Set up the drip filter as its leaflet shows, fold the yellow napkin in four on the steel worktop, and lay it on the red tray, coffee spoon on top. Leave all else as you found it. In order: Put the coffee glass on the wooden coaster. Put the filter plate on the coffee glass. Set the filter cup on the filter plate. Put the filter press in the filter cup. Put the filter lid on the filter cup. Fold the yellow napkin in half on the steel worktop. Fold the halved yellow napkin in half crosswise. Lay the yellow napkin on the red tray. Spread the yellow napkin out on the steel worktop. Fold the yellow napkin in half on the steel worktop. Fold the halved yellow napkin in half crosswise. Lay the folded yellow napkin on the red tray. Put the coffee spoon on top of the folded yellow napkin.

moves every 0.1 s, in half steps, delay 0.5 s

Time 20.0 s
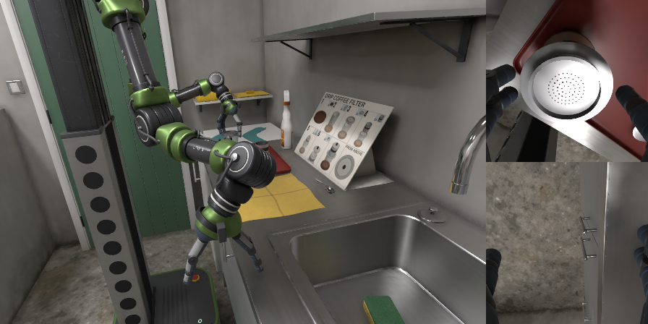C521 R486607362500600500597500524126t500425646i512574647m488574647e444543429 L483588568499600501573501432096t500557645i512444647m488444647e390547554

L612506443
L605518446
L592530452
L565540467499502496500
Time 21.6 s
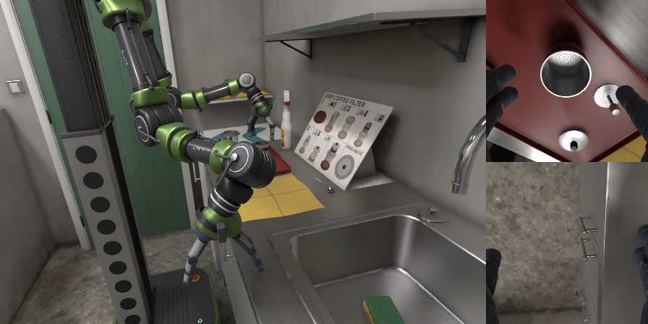C521 R486607362500600500597500524126t500425646i512574647m488574647e444543429 L519590550500600500573500431095t500557645i512444647m488445647e420545558

L498532501t500494500i500505500m500505500
Lt500495500i500505500m500505500
Lt500495500i500505500m500505500
L497500503t500495500i500505500m500505500
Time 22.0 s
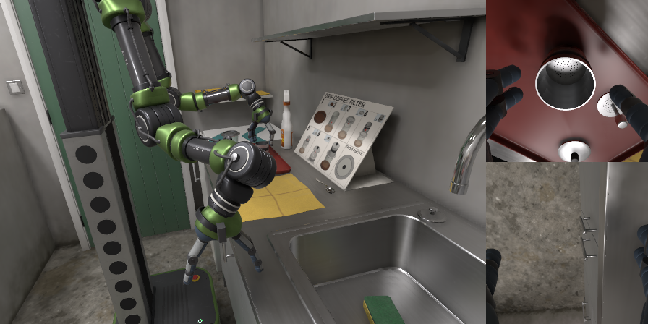C521 R486607362500600500597500524126t500425646i512574647m488574647e444543429 L519599550500600500573500431081t500549645i512450647m488451647e419545558

Lt500495500i500505500m500505500
Lt500495500i500505500m500505500
Lt500495500i500505500m500505500
Lt500495500i500505500m500505500
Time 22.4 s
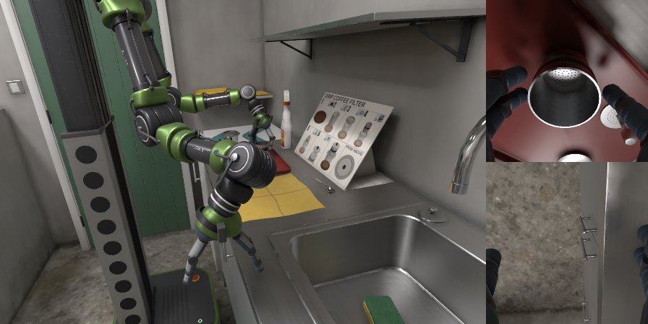C521 R486607362500600500597500524126t500425646i512574647m488574647e444543429 L519603550500600500573500431069t500543645i512456647m488456647e419545558

L498498501t500495500i500505500m500505500
Lt500500501i500505500m500501500
Lt500499500i500501500m500501500
Lt500495499i500503500m500503500
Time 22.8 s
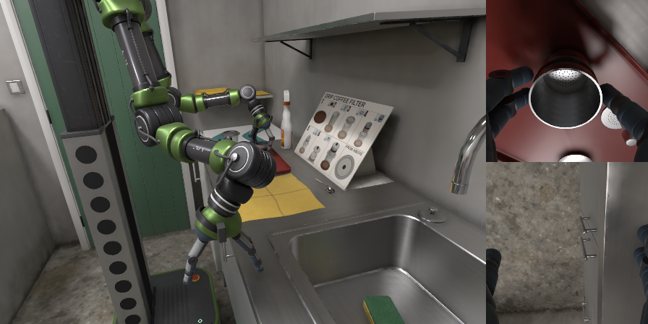C521 R486607362500600500597500524126t500425646i512574647m488574647e444543429 L519603550500600500573500431058t500537645i512461647m488462647e419545558

Lt500490498i500504499m500506499
L499496503t500490498i500506499m500507499
L499484503i500507499m500508499
L499468503i500508499
L496444501
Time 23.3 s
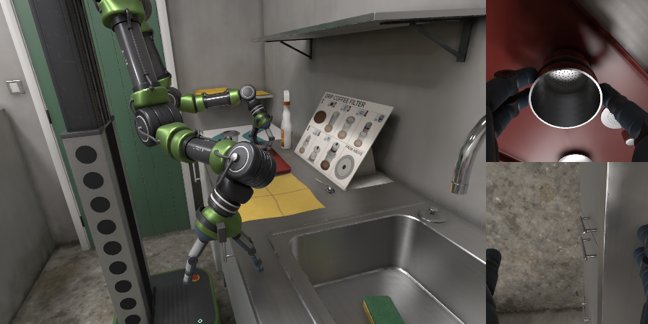C521 R486607362500600500597500524126t500425646i512574647m488574647e444543429 L519603550500600500573500431055t500536646i512464647m488463647e419545558

L492420502
L483396507
L469384516
L442392529
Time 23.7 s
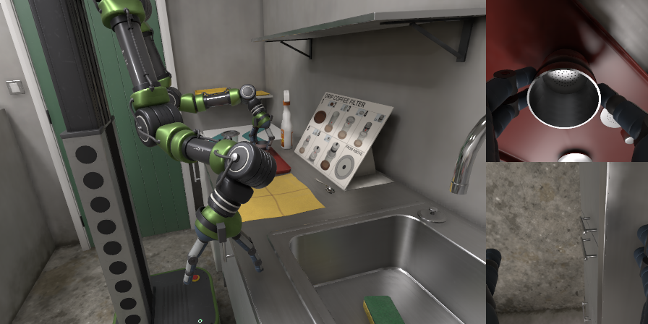C521 R486607362500600500597500524126t500425646i512574647m488574647e444543429 L519602550500600500573500431053t500534645i512464647m488464647e419545558

L417410541
L392442551
L382466556
L378486560
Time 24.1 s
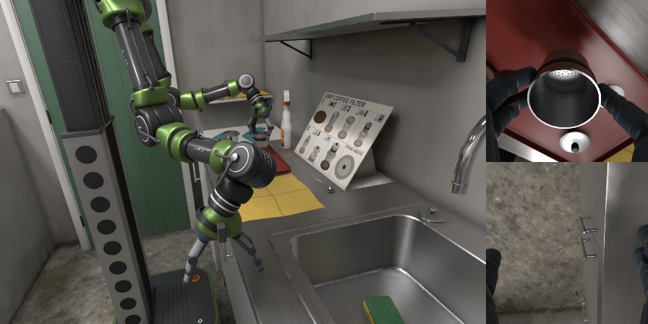C521 R486607362500600500597500524126t500425646i512574647m488574647e444543429 L518588551500600500573500431053t500534645i512464647m488464647e419545558

L385494555
L403498545
L427500534
L456500520
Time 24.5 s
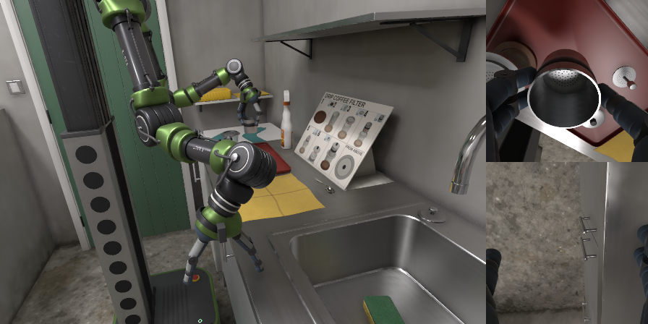C521 R486607362500600500597500524126t500425646i512574647m488574647e444543429 L502574558501600500573499431053t500534645i512464647m488464647e408547558

L478500511
hold
hold
hold
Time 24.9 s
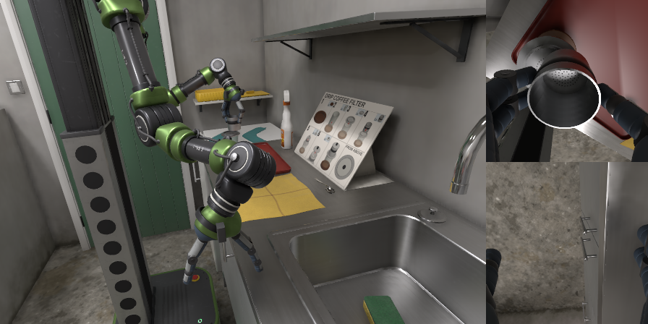C521 R486607362500600500597500524126t500425646i512574647m488574647e444543429 L486574566501600500573499431053t500534645i512464647m488464647e395547555

hold
L496510501
L496522501
L498530501
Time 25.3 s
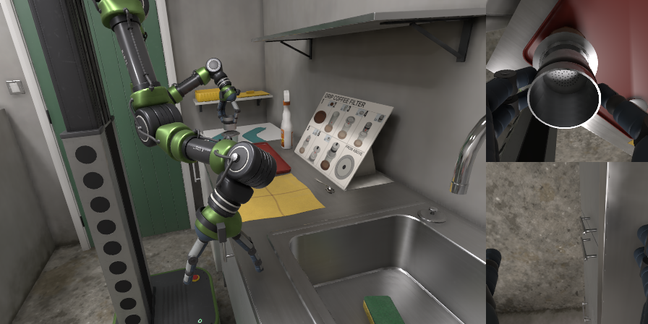C521 R486607362500600500597500524126t500425646i512574647m488574647e444543429 L483574567500600500573500431053t500534645i512464647m488464647e393547555

L498530501
L499522503
hold
L496504501
hold
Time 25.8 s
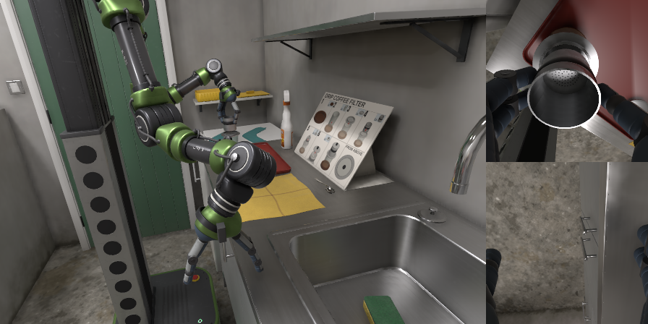C521 R486607362500600500597500524126t500425646i512574647m488574647e444543429 L483575567500600500573500431053t500534645i512464647m488464647e392547555

hold
Lt500496499i500504499m500504499
Lt500501500i500501500m500501500
Lt500501500i500498500m500498500
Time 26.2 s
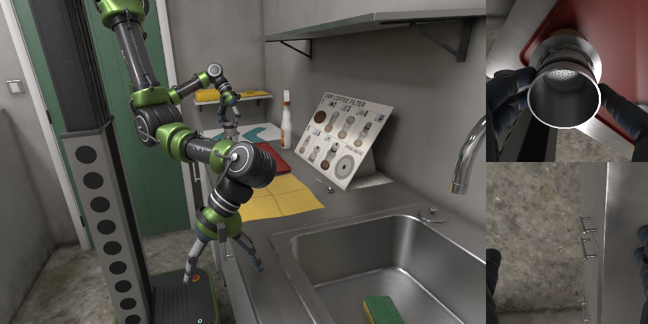C521 R486607362500600500597500524126t500425646i512574647m488574647e444543429 L483579567500600500573500431053t500534645i512464647m488464647e391547554

Lt500502500i500497500m500497500
Lt500503500i500496500m500496500
Lt500507500i500495500m500495500
Lt500506500i500497500m500497500
Lt500504500m500499500
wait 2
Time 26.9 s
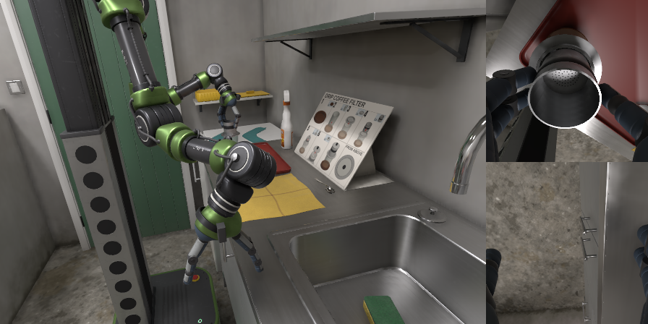C521 R486607362500600500597500524126t500425646i512574647m488574647e444543429 L483579567500600500573500431057t500536645i512462647m488462647e391547554

L499488503
L499470503
L505446494
L514424483
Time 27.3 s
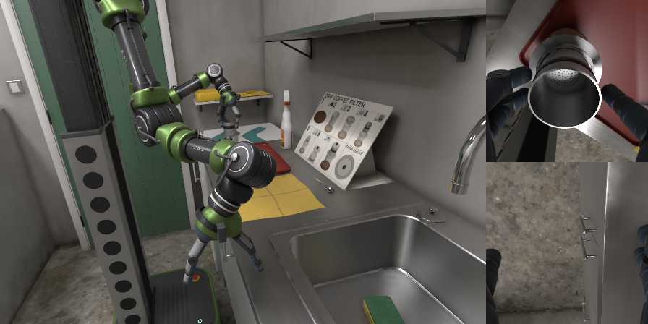C521 R486607362500600500597500524126t500425646i512574647m488574647e444543429 L483579567500600500573500431066t500542645i512459647m488459647e391547554

L534428462
L558458440
L577496419501500502500
L587526410
L588540407
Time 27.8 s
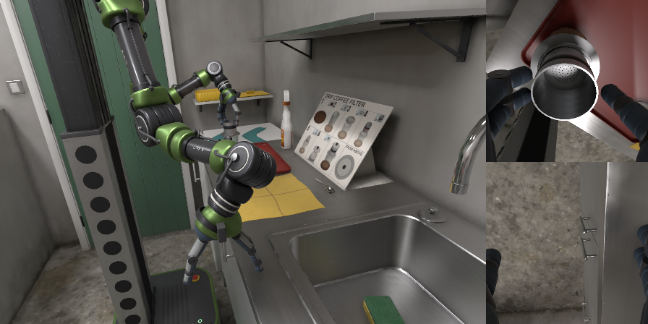C521 R486607362500600500597500524126t500425646i512574647m488574647e444543429 L483575567500600500573500431066t500542645i512459647m488459647e393547555

L586548408
L586550408
L586552408
L585552410500500500500
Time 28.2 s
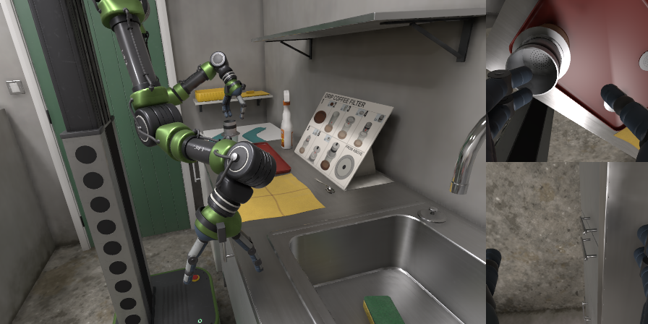C521 R486607362500600500597500524126t500425646i512574647m488574647e444543429 L494568557499600501573501431066t500542645i512459647m488459647e405547557

L582554415
L567552428
L547550449
L524540471
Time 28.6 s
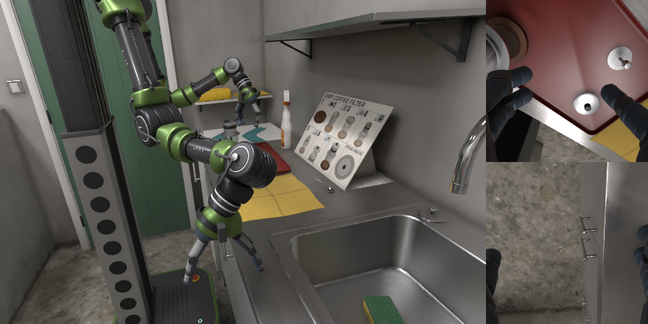C521 R486607362500600500597500524126t500425646i512574647m488574647e444543429 L508576541498600501573502431066t500542645i512459647m488459647e416546556

L509524489
hold
hold
hold
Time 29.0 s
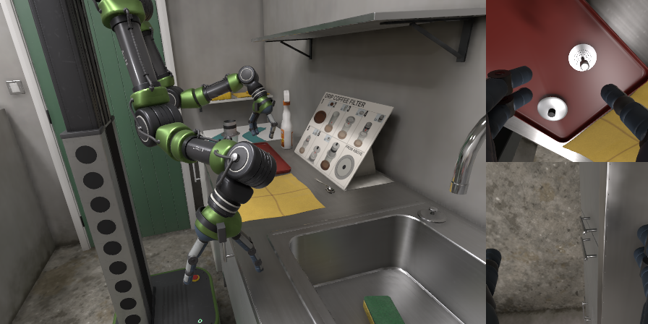C521 R486607362500600500597500524126t500425646i512574647m488574647e444543429 L522584528498600501573503431066t500542645i512459647m488459647e426543552

hold
hold
hold
hold
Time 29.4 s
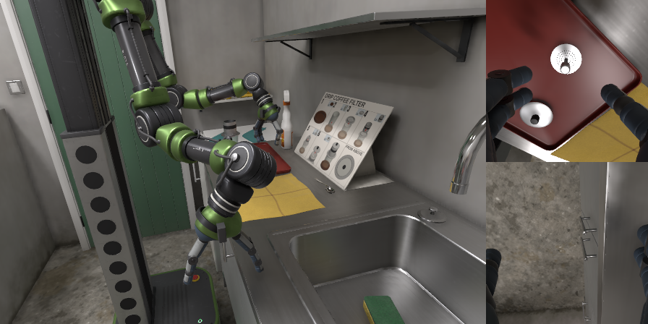C521 R486607362500600500597500524126t500425646i512574647m488574647e444543429 L524588525498600501573502431066t500542645i512459647m488459647e427543552

L497498503
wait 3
L499512503t500496500i500504500m500504500
L499528503t500495500i500505500m500505500
L496548501t500495500i500505500m500505500
L496558501t500495500i500505500m500505500
L496558501t500495500i500505500m500505500
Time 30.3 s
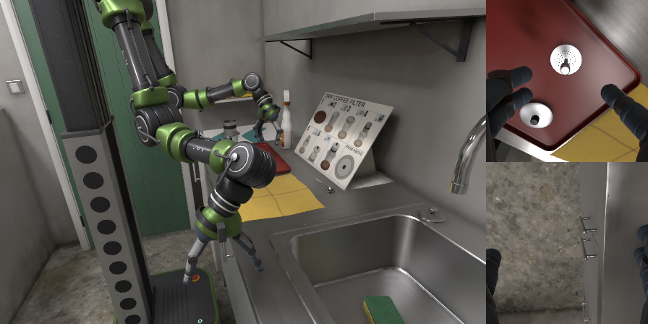C521 R486607362500600500597500524126t500425646i512574647m488574647e444543429 L524589525498600501573502431066t500542645i512459647m488459647e427543552

L496546501t500495500i500505500m500505500
L498530501t500495500i500505500m500505500
Lt500495500i500505500m500505500
Lt500495500i500505500m500505500
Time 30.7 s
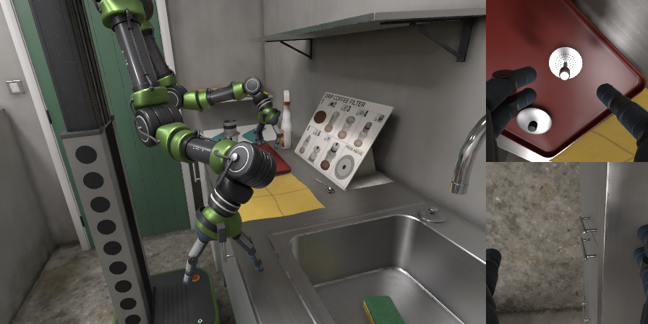C521 R486607362500600500597500524126t500425646i512574647m488574647e444543429 L524595525498600501573502431056t500537645i512464647m488464647e427543552

Lt500495500i500505500m500505500
Lt500495500i500505500m500505500
Lt500495500i500505500m500505500
Lt500495500i500505500m500505500
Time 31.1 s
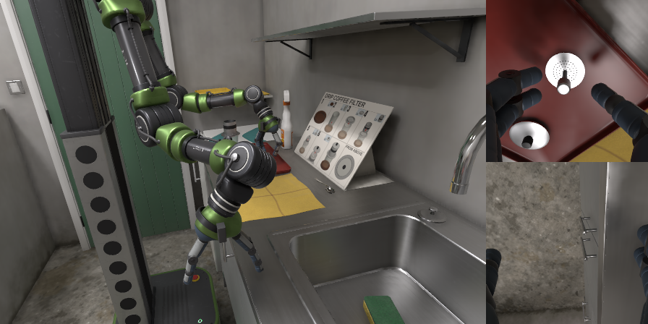C521 R486607362500600500597500524126t500425646i512574647m488574647e444543429 L524601525498600501573502431046t500532645i512469647m488469647e427543552

Lt500496500i500505500m500505500
Lt500496500i500505500m500505500
Lt500496500i500505500m500505500
Lt500496500i500505500m500505500
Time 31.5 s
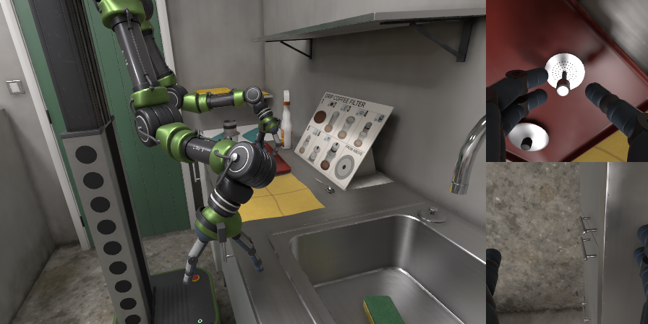C521 R486607362500600500597500524126t500425646i512574647m488574647e444543429 L524602525498600501573502431034t500526645i512475647m488474647e427543552

Lt500496500i500505500m500505500
Lt500496500i500505500m500505500
Lt500496500i500505500m500505500
Lt500496500i500505500m500505500
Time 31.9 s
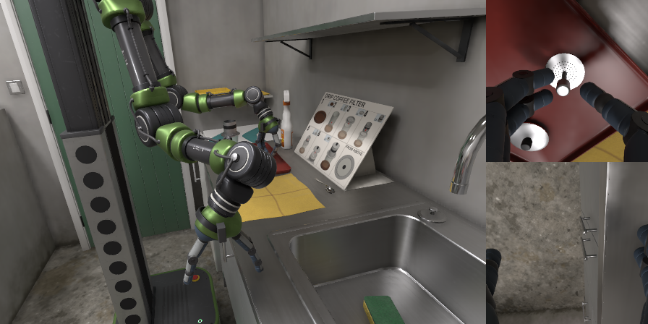C521 R486607362500600500597500524126t500425646i512574647m488574647e444543429 L524602525498600501573502431022t500520645i512481647m488481647e427543552

Lt500496500i500505500m500505500
Lt500496500i500505500m500506500
Lt500496500i500506500m500506500
Lt500499500i500501500m500502500
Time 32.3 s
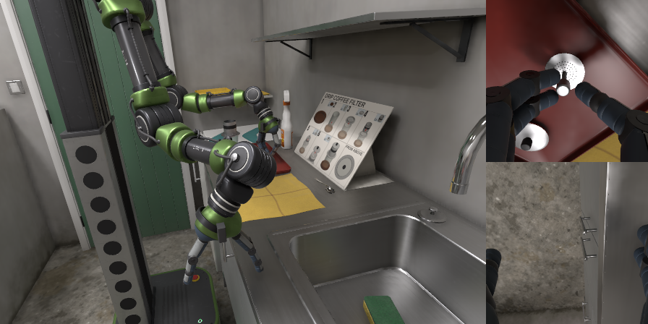C521 R486607362500600500597500524126t500425646i512574647m488574647e444543429 L524602525498600501573502431012t500515645i512487647m488486647e427543552

Lt500496498i500503498m500503498
Lt500493497i500504497m500505497
L497496503
L497484503i500505498m500506497
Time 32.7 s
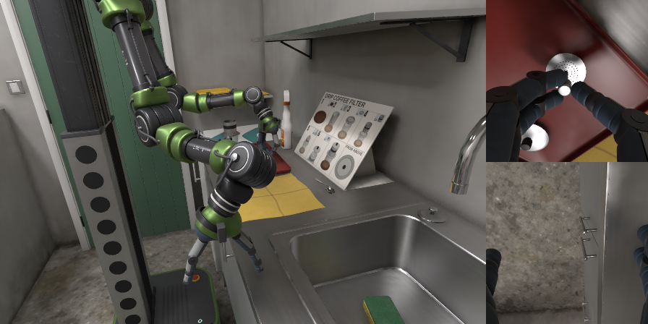C521 R486607362500600500597500524126t500425646i512574647m488574647e444543429 L524601525498600501573502431004t500512646i512492647m488491648e427543552

L496468501t500495498m500505498
L496444501t500496499i500504499
L496420501m500504499
L495396504
L490378509
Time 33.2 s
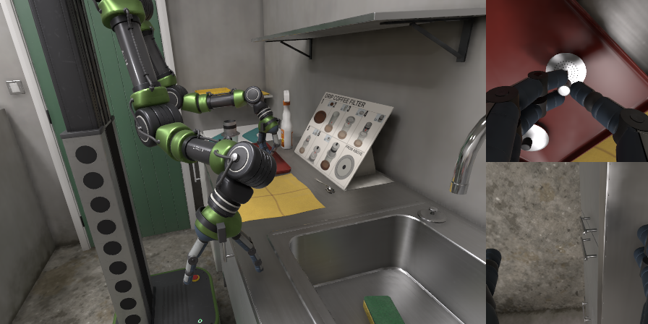C521 R486607362500600500597500524126t500425646i512574647m488574647e444543429 L524601525498600501573502431002t500511645i512492646m488491647e427543552

L478374522
L462378539t500495498m500505498
L443398558i500505498
L425420576t500494497m500506497
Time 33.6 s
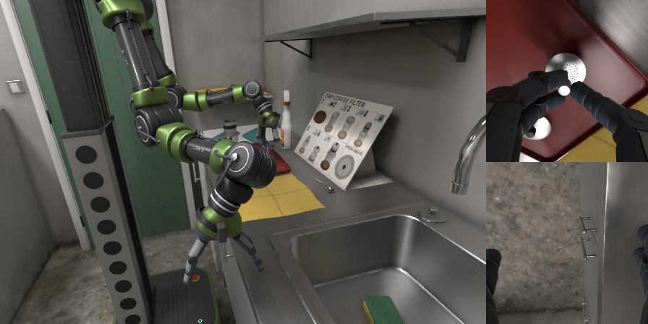C521 R486607362500600500597500524126t500425646i512574647m488574647e444543429 L524594525499600501573502431002t500511645i512492646m488491647e426543552

L413444589
L407462597
L404472600m500505498
L404478600
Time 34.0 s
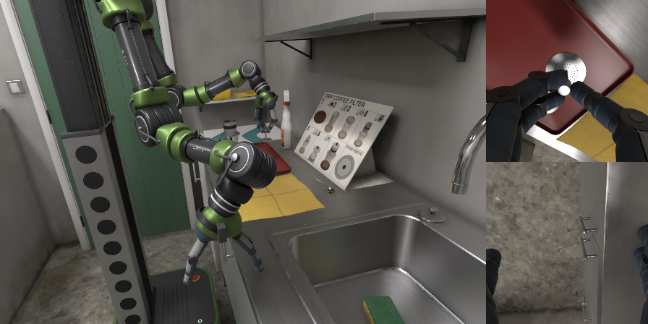C521 R486607362500600500597500524126t500425646i512574647m488574647e444543429 L520572529499600501573501431002t500511645i512492647m488491647e426544553

L404480595
L411482589
L425486574
L443490558
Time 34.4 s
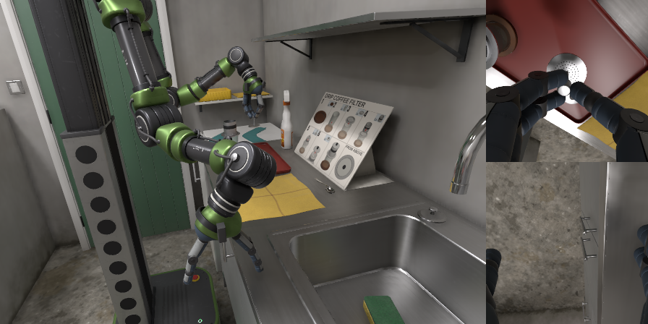C521 R486607362500600500597500524126t500425646i512574647m488574647e444543429 L509563541499600501573501431002t500511645i512492647m488492646e419545556

L465494534
L483496518t500496499i500503499m500504499
hold
hold
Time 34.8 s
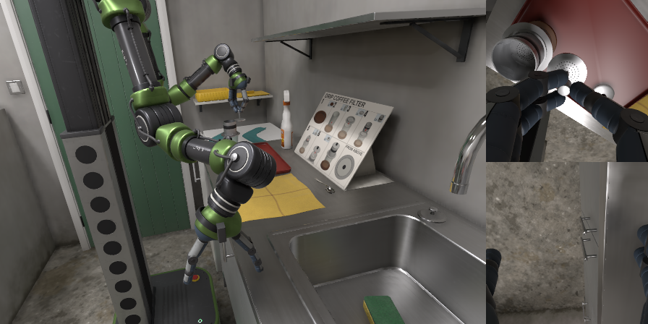C521 R486607362500600500597500524126t500425646i512574647m488574647e444543429 L494559557499600501573501431002t500511645i512492647m488492647e408547558

hold
L487502511
L479506519
L476518522
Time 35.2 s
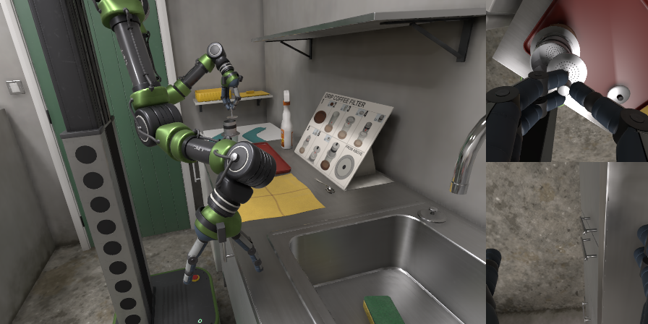C521 R486607362500600500597500524126t500425646i512574647m488574647e444543429 L487558564499600501573501431002t500511645i512492647m488491647e403547558

L481530519
L488542510
L494546506
L497548503
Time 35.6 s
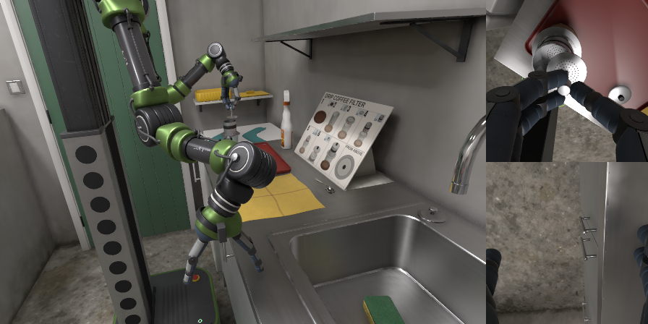C521 R486607362500600500597500524126t500425646i512574647m488574647e444543429 L486558565498600501573502431002t500511645i512492647m488491647e402547558

L498548501
L498546501
L496540501
L496526501
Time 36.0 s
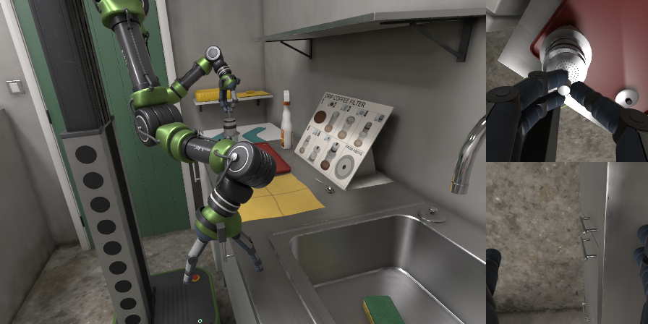C521 R486607362500600500597500524126t500425646i512574647m488574647e444543429 L484562567499600501573502431002t500511645i512492647m488491647e399548557

hold
hold
hold
hold
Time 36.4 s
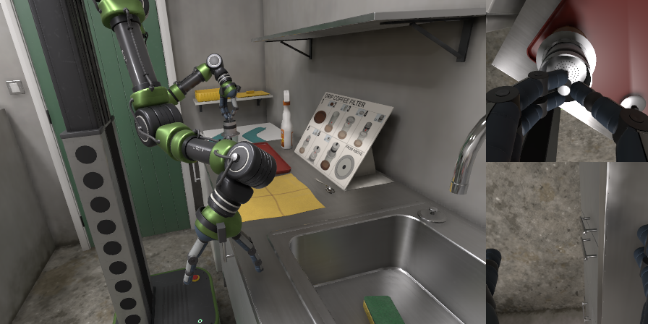C521 R486607362500600500597500524126t500425646i512574647m488574647e444543429 L484570567498600501573502431002t500511645i512492647m488491647e395547556

Lm500504498
Lt500498499i500501499m500502499
Lt500502500i500497500m500497500
Lt500504500i500494500m500494500
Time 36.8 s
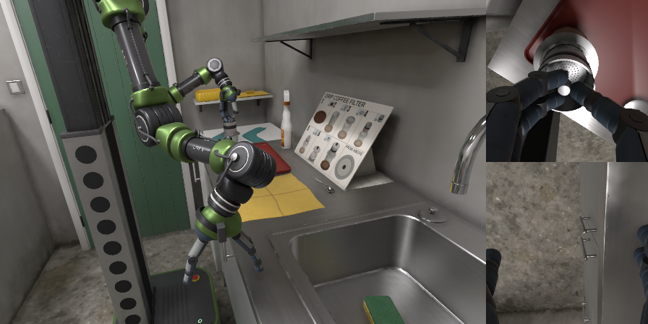C521 R486607362500600500597500524126t500425646i512574647m488574647e444543429 L483574567498600501573502431002t500511645i512492647m488491647e394547555

Lt500504500i500494500
Lt500503500i500494500m500495499
Li500497500m500498500
Li500499500m500499500
hold
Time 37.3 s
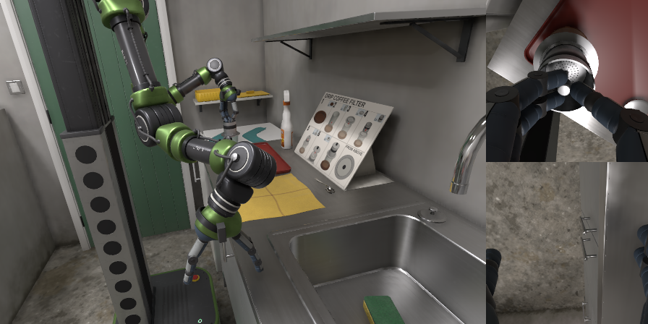C521 R486607362500600500597500524126t500425646i512574647m488574647e444543429 L483574567498600501573502431004t500512645i512491647m488491647e394547555

hold
L498496501
L498482501
L500466494
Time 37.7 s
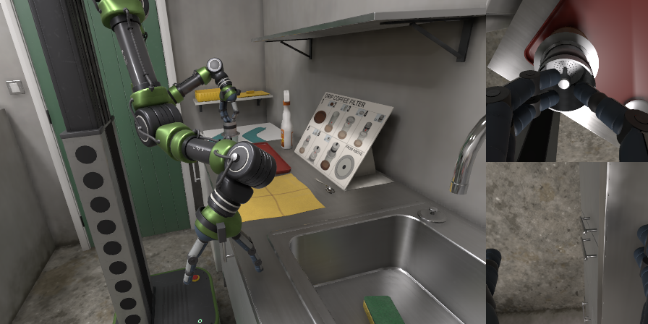C521 R486607362500600500597500524126t500425646i512574647m488574647e444543429 L483574567498600501573502431014t500516645i512485647m488485647e394547555

L506462465502500499500
L512470431
L518498404503500501500
L519526389
L522550384
L519562383
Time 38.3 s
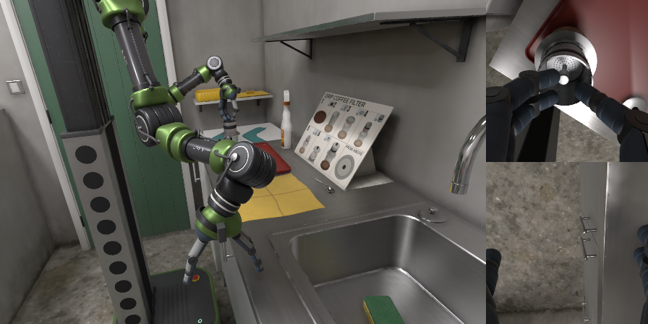C521 R486607362500600500597500524126t500425646i512574647m488574647e444543429 L484571566498600501573502431014t500516645i512485647m488485647e395547555

L522566384500500500500
L520568385
L520570385500500500500
L519572387
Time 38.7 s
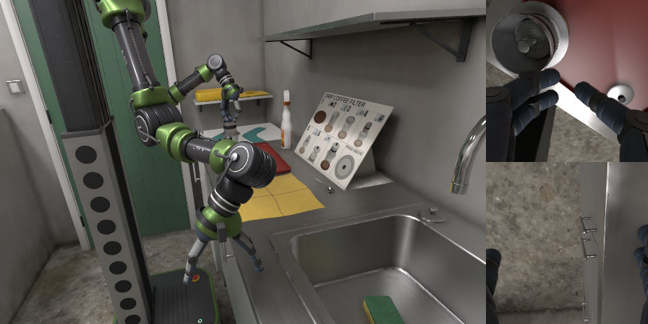C521 R486607362500600500597500524126t500425646i512574647m488574647e444543429 L487572549498600503573504431014t500516645i512485647m488485647e396548557

L520576397500500500500
L516580411
L510574438
L505562463
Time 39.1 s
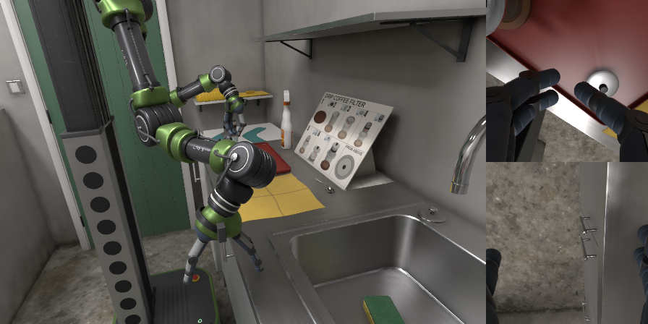C521 R486607362500600500597500524126t500425646i512574647m488574647e444543429 L491583529497600504573505431014t500516645i512485647m488485647e398548557

L501538485
L499518496
L498506501
hold
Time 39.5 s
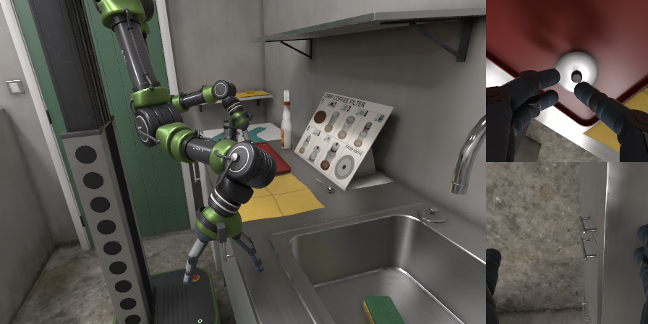C521 R486607362500600500597500524126t500425646i512574647m488574647e444543429 L494594515496600504573506431014t500516645i512485647m488485647e402547555

hold
hold
L496512501t500503500i500497500m500497500
L497524503
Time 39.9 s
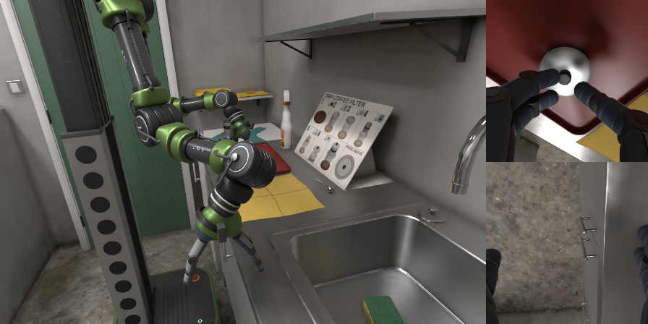C521 R486607362500600500597500524126t500425646i512574647m488574647e444543429 L495601512497600504573505431014t500516645i512485647m488485647e404547555

L497534503t500503500
L497536503
hold
L498514501
L498504501500500500500
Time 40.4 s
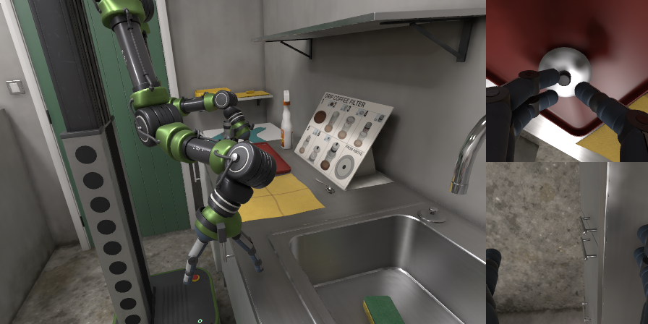C521 R486607362500600500597500524126t500425646i512574647m488574647e444543429 L495603512497600504573505431017t500518645i512483647m488483647e404547555

hold
hold
Lt500496500i500504500m500504500
Li500505500m500505500
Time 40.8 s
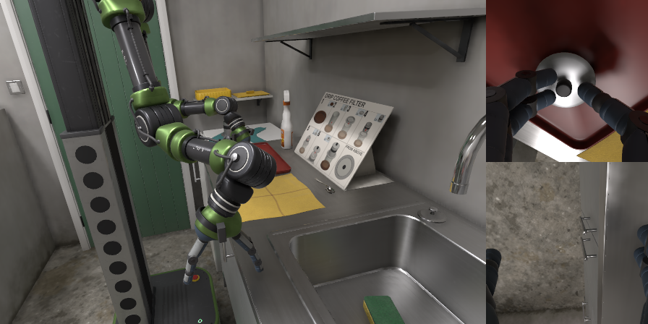C521 R486607362500600500597500524126t500425646i512574647m488574647e444543429 L495607512497600504573505431020t500519645i512482647m488482647e404547555

Lt500496500i500505500m500505500
Lt500495500i500505500m500505500
Li500505500m500506500
Lt500495500i500505500m500506500
Lt500501500i500506500m500501500
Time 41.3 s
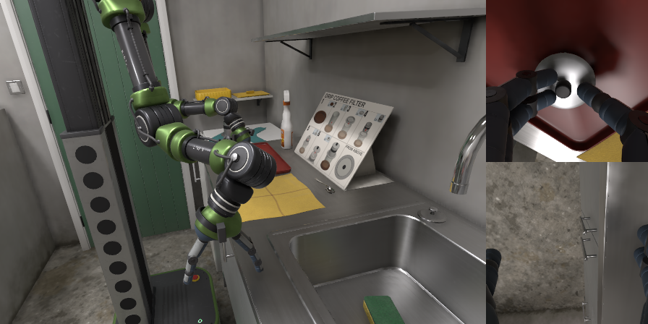C521 R486607362500600500597500524126t500425646i512574647m488574647e444543429 L495607512496600504573505431015t500517645i512484647m488484647e404547555

Lt500498499i500502499m500503498
Lt500494497i500504498m500506497
Lt500494498i500501498m500505498
L498496501i500502499
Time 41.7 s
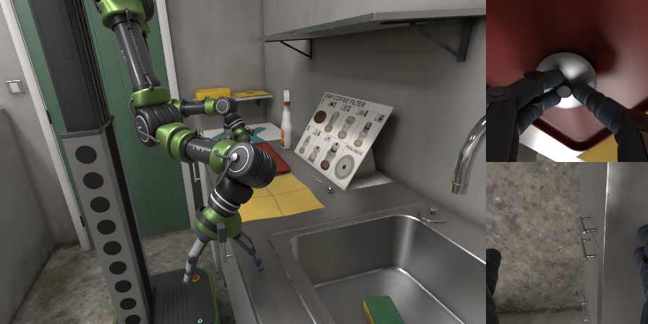C521 R486607362500600500597500524126t500425646i512574647m488574647e444543429 L495607512496600504573505431007t500513646i512490647m488488648e404547555

L498484501
L498466501i500503499
L496438501
L497410503
L496386508t500495498
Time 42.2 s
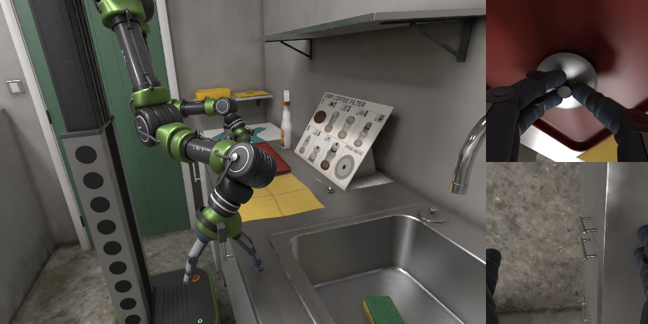C521 R486607362500600500597500524126t500425646i512574647m488574647e444543429 L495608512496600504573505431006t500513645i512490646m488489647e404547555

L495370516m500505498
L491370538t500494498i500504499m500506498
L485378564i500504498
L480402595
